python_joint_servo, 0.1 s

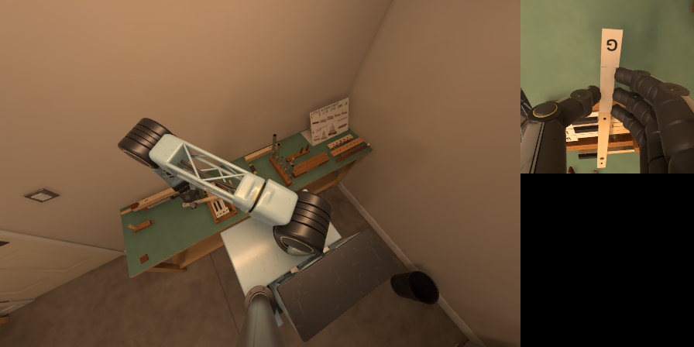R joints -38 74 -6 93 26 15 21, 594 359 120, 0 1 -100, 98 -17 0, 13, tips 0 -20 175, 30 17 178, 0 17 178, -30 16 178. Torso joints 894. Base. Camera 0 172 1229, 45 -24 -86, -47 -88 0
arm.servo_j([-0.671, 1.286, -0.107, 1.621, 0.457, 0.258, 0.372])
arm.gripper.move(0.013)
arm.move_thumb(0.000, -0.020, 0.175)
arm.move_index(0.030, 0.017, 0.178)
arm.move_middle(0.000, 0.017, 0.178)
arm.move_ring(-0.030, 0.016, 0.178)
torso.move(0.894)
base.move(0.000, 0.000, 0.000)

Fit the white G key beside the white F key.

arm.servo_j([-0.624, 1.270, -0.070, 1.665, 0.378, 0.218, 0.251])
arm.gripper.move(0.000)
arm.move_thumb(0.000, -0.002, 0.168)
arm.move_index(0.030, 0.008, 0.174)
arm.move_middle(0.000, 0.008, 0.175)
arm.move_ring(-0.030, 0.006, 0.175)
